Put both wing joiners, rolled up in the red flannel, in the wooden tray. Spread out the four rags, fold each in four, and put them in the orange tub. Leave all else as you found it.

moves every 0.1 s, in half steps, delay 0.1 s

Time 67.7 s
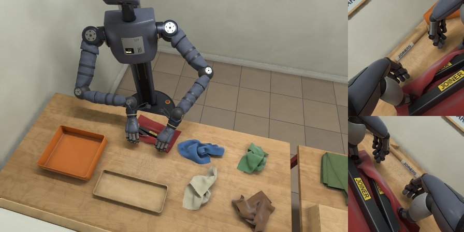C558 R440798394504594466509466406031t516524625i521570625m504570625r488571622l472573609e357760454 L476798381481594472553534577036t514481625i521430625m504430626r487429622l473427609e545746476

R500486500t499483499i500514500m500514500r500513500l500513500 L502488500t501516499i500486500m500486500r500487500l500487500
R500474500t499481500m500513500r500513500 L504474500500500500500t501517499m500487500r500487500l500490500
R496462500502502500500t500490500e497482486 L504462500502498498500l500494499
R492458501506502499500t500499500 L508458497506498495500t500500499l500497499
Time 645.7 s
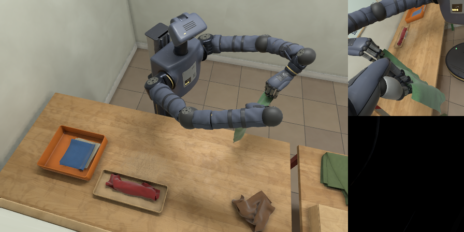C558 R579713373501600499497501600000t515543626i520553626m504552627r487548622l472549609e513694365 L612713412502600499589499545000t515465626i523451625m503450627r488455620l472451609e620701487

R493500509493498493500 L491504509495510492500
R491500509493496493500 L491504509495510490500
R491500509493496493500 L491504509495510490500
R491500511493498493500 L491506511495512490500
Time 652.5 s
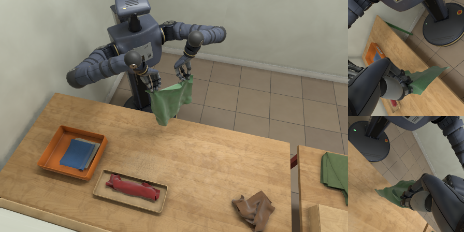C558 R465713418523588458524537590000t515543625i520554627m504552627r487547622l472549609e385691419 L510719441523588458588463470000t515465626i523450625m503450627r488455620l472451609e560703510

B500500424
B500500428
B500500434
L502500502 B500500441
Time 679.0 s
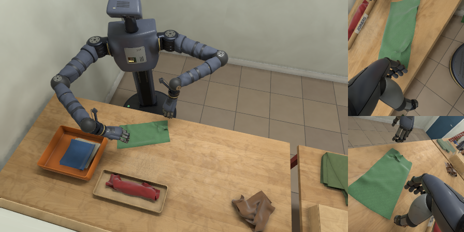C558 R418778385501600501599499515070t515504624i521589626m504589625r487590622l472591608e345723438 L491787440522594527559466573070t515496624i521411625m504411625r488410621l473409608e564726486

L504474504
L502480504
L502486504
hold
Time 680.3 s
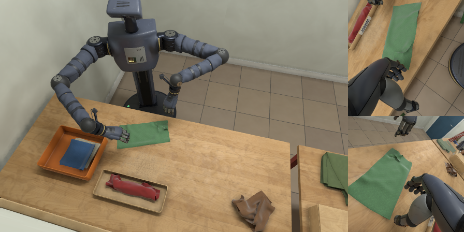C558 R418778385501600501599499515070t515504624i521589626m504589625r487590622l472591608e345723438 L492780441522594527559465573068t515503624i519402625m504436613r487431615l474421611e565724487

Lt500505499r502510470l502518458
Lm500501493r501502488l499500476
Ll499497492
Lr500499496l501500495
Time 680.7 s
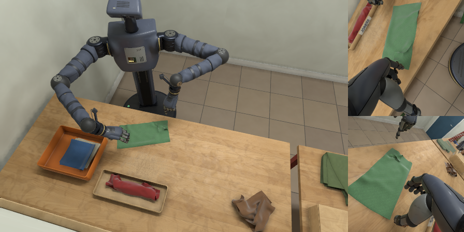C558 R418778385501600501599499515070t515504624i521589626m504589625r487590622l472591608e345723438 L492780441522594527559465573072t515512623i515394624m506456575r490461570l478462565e565724487

L498500496500502500500l501500497
L493500491502506498500e490492483
L486498483504510496500l500500499e481486470
R500500500 L482500477505514493500e476492460
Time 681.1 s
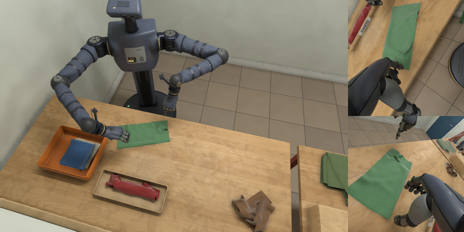C558 R418778385501600501599499515070t515504624i521589626m504589625r487590622l472591608e345723438 L492780440523594527560465572072t515512623i515394624m506456575r490460567l479461560e564723486

L480500474507516493500e474498458
L479498470505518493500
L479500472505518492500
L479496470505518492500
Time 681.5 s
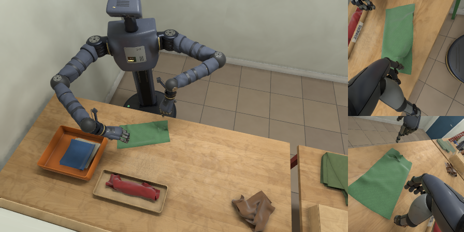C558 R418778385501600501599499515070t515504624i521589626m504589625r487590622l472591608e345723438 L488780435531591528566459562072t515512623i515394624m506456575r490460566l479461560e558722477

L477498472507518491500
L477498472507518493500
L477502470505516493500
L475510466503514494500
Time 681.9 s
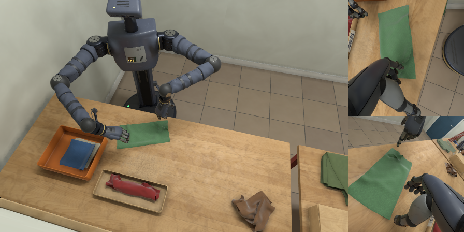C558 R418778385501600500599499515070t515504624i521589626m504589625r487590622l472591608e345723438 L484780428540587528571451551072t515512623i515394624m506456575r490460566l479461560e550721467

L471520464504510496500
L469528465502506498500
L473534472
L484540483
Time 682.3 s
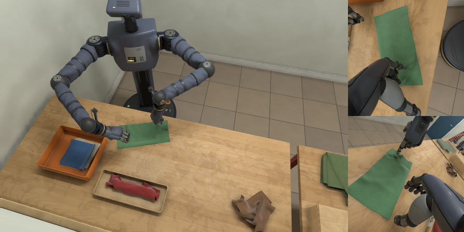C558 R418778385501600500599499515070t515504624i521589626m504589625r487590622l472591608e345723438 L478783420545585527573448544072t515512623i515394624m506456575r490460566l479461560e541723460

L495538492
L502530500
L504518502
L502508502
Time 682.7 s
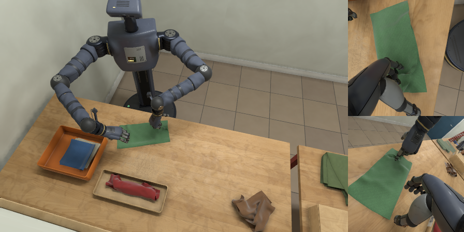C558 R418778385501600500599499515070t515504624i521589626m504589625r487590622l472591608e345723438 L476791418545585527573448544072t515512623i515394624m506456575r490460566l479461560e538727458

hold
hold
hold
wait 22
L502500502e502492500
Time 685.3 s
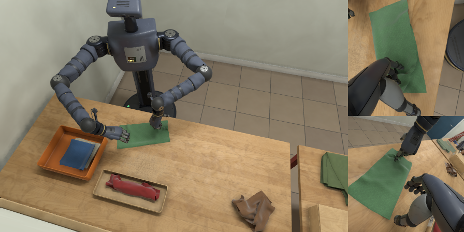C558 R418778385501600501599499515070t515504624i521589626m504589625r487590622l472591608e345723438 L476792418545585527573448544072t515512623i515394624m506456575r490460566l479461560e539727458

L507502505
L511502507
L513500507
L513502507
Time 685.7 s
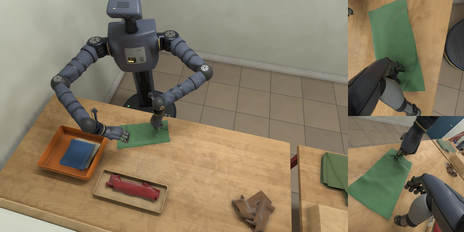C558 R418778385501600501599499515070t515504624i521589626m504589625r487590622l472591608e345723439 L478792419545585527573448544072t515512623i515394624m506456575r490460566l479461560e540726459

L514502505
L516500501
L516498501
L514498499
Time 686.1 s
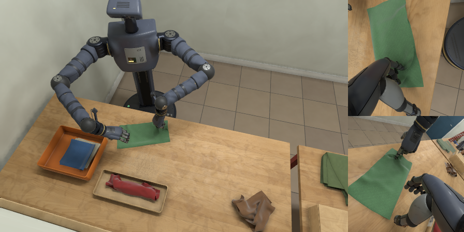C558 R418778385501600501599499515070t515504624i521589626m504589625r487590622l472591608e345723439 L481793420545585527573448544072t515512623i515394624m506456575r490460566l479461560e542727460

L512498497
L510498497
L508498497
hold
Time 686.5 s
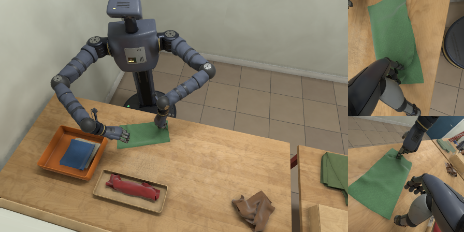C558 R418778385501600501599499515070t515504624i521589626m504589625r487590622l472591608e345723439 L483792420545585527573448544072t515512623i515394624m506456575r490460566l479461560e544727462

hold
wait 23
L504498504
L511498507
L517498511
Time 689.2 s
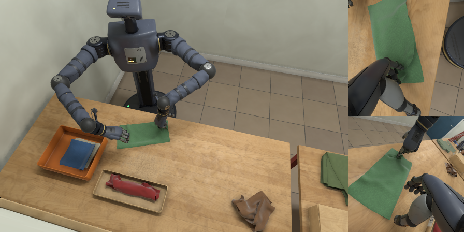C558 R418778385501600501599499515070t515504624i521589626m504589625r487590622l472591608e345723439 L484792420545585527573448544072t515512623i515394624m506456575r490460566l479461560e544726462

L521500512
L521500514
L520500516
L518498519
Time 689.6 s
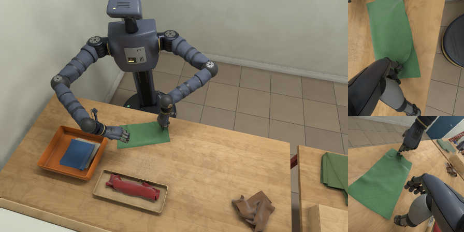C558 R418778385501600501599499515070t515504624i521589626m504589625r487590622l472591608e345723439 L488792422545585527573448544072t515512623i515394624m506456575r490460566l479461560e548726465

L518498519
L518500521
L518502521
L518500521
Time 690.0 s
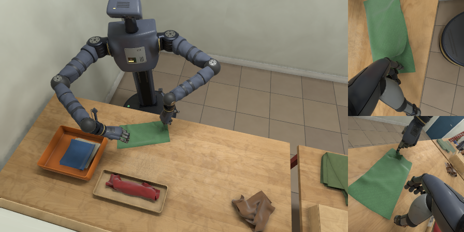C558 R418778385501600501599499515070t515504624i521589626m504589625r487590622l472591608e345723439 L492792426545585526573448544072t515512623i515394624m506456575r490460566l479461560e552726469

L518498521
L516498521e518490519
L516496521
L514490519
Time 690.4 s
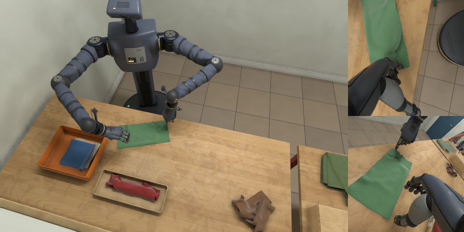C558 R418778385501600501599499515070t515504624i521589626m504589625r487590622l472591608e345723438 L496792431545585527573448544072t515512623i515394624m506456575r490460566l479461560e555726473

L510486517
L505478510
L500474504
L496472498
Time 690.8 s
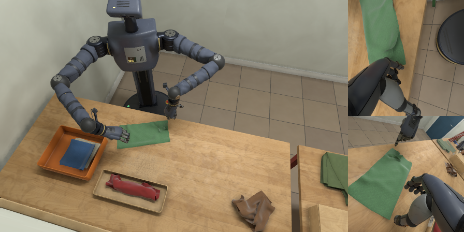C558 R418778385501600501599499515070t515504624i521589626m504589625r487590622l472591608e345723438 L498789434545585527573448544072t515512623i515394624m506456575r490460566l479461560e558724477

L494474499
L494478499
L496480498
L498484498
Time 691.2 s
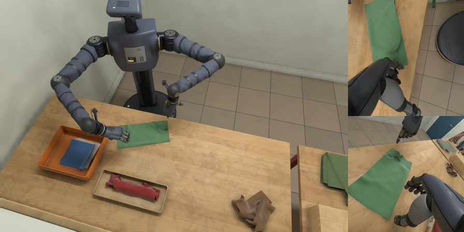C558 R418778385501600501599499515070t515504624i521589626m504589625r487590622l472591608e345723438 L497783434545585527573448544072t515512623i515394624m506456575r490460566l479461560e558722476

L498488500
L498494500
hold
hold
